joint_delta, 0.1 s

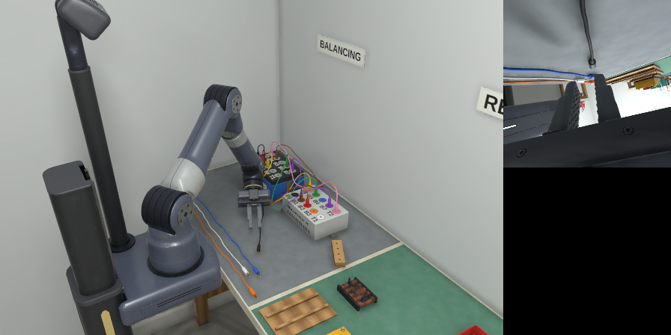R joints -32 62 85 -24 84 -16, 369 84 51, -39 -72 -57, 88 -47 0, 20. Torso joints 550. Base. Camera -210 -995 966, 41 77 -49, 87 -49 -4

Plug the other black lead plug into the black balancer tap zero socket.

R539503552479446514500 B500500500
